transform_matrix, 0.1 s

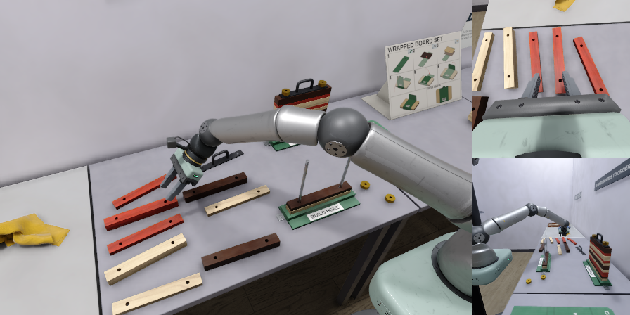R 565 587 95, -5 70 -72, 100 6 0, 46. Camera -69 631 777, 68 -28 -68, -39 -92 -1
matrix: -0.044 0.998 -0.048 0.565 0.714 0.065 0.697 0.587 0.699 -0.003 -0.716 0.095; gripper: 0.046

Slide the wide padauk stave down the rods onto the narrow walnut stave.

matrix: -0.036 0.999 -0.031 0.584 0.707 0.048 0.705 0.596 0.706 0.003 -0.708 0.080
